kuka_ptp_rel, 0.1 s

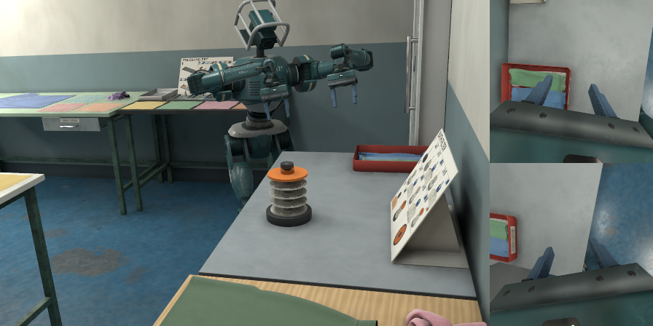R joints 100 29 -82 109 85 -93 90, 454 -61 221, 31 5 -95, -17 -98 -11, 70. L joints 106 38 -87 86 87 -84 8, 584 178 272, 40 -8 -91, -61 -77 -20, 70. Torso joints 323. Base. Camera 2468 -714 712, -92 23 -31, 26 96 -6

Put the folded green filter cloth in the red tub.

END
